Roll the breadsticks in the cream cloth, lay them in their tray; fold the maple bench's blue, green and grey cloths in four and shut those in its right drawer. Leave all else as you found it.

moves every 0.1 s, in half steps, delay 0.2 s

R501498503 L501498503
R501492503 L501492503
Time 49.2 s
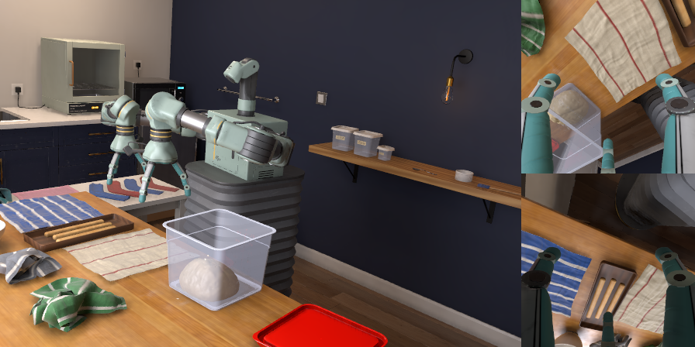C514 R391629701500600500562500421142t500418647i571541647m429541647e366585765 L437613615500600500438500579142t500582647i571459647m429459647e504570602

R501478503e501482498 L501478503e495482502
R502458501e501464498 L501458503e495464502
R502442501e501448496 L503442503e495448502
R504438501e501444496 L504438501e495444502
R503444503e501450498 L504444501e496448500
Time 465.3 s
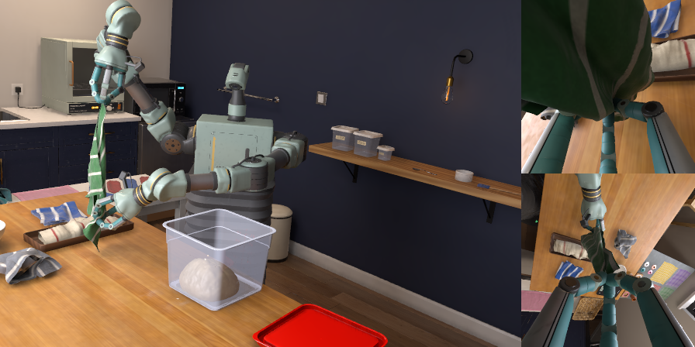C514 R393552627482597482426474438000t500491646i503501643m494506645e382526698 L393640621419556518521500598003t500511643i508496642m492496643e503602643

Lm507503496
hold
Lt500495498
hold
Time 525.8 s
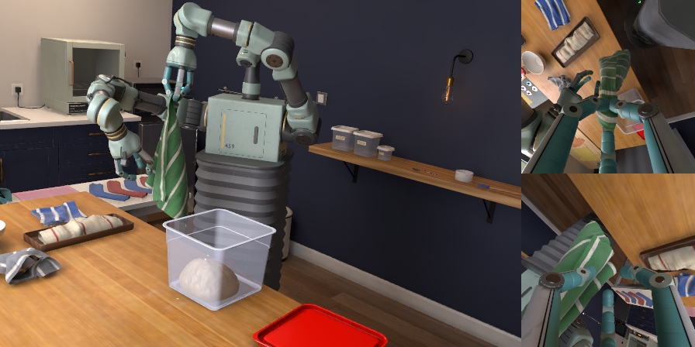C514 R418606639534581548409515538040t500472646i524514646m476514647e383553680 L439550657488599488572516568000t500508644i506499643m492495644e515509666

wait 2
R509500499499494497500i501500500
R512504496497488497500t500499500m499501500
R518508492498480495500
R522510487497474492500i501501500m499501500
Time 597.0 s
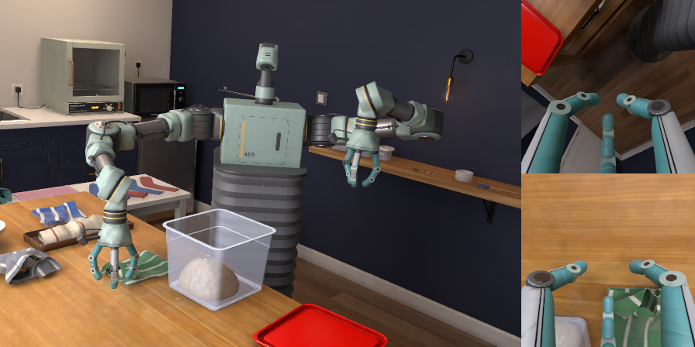C514 R417659566502599489474511596069t500457647i537522647m463521647e391583637 L578594617496600492445504583030t500523646i520488647m480489647e635555660

R485496483
R485494483497500501500
R489496489
hold
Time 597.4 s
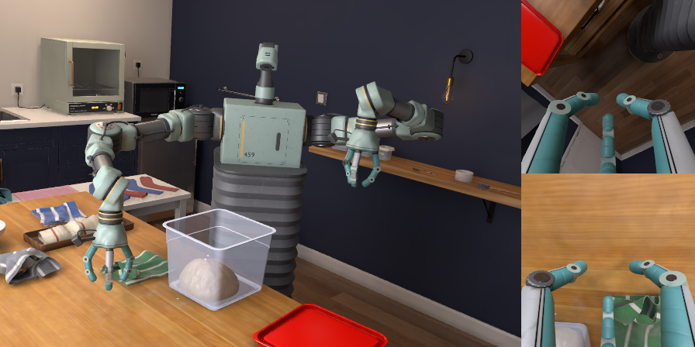C514 R415659563501599488474512596069t500457647i537522647m463521647e392583636 L578594617496600492445504583030t500523646i520488647m480489647e635555660

R500496500499500502500
R501496503
R501496503
hold
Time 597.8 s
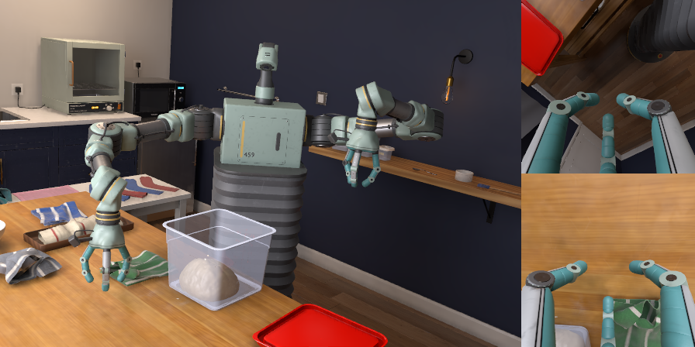C514 R414659562500599488474512596069t500457647i537522647m463521647e393583635 L578594617496600492445504583030t500523646i520488647m480489647e635555660

R500492504500502500500t500503499i497498499m503498499
R500484504497504501500t500507499i492495499m508495499
R499472508497506501500t500502500i498499500m502499500
R500462511497508503500t500506500i493496499m507496499
R499458513495510502500t500500501i500500501m499500501
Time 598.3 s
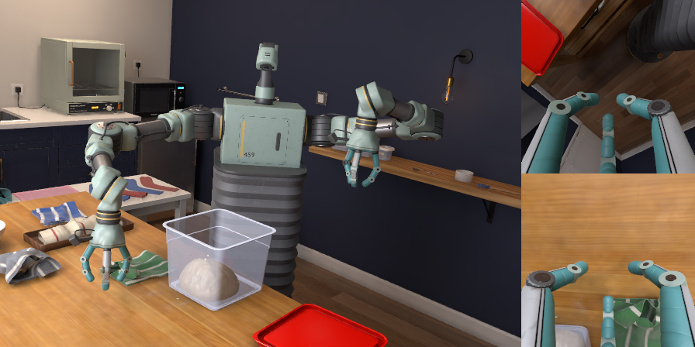C514 R414658562500599487475512596060t500462646i533519646m468519646e392582636 L578594617496600493445504583030t500523646i520488647m480489647e635555660

R500460515494512504500
R502464518494514504500t500501500i499499500m501499500e489478511 Le497498497
R504470523494518504500t500506498i493496498m507496498
R507476531493522506500t500501500i498499500m502499500
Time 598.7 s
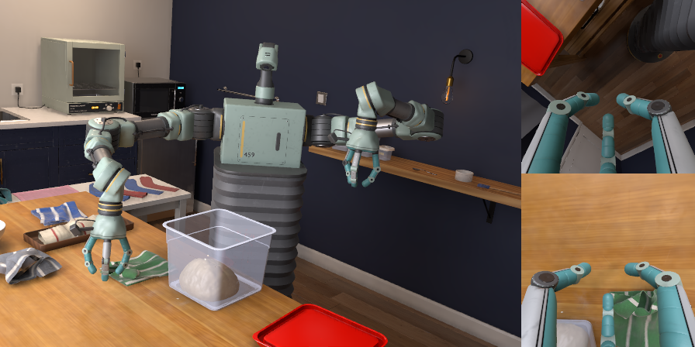C514 R414652564497599484480515597058t500463647i532518647m468518647e389579638 L578594617496600492445504583030t500523646i520488647m480489647e635555660

R512480541493526506500t500505499i494497499m506497499
R516484547493528508500t500501501i499500501m501500501
R518488552491530507500t500501500i498499500m502499500
R520492553489530506500t500505499i494496498m506497498
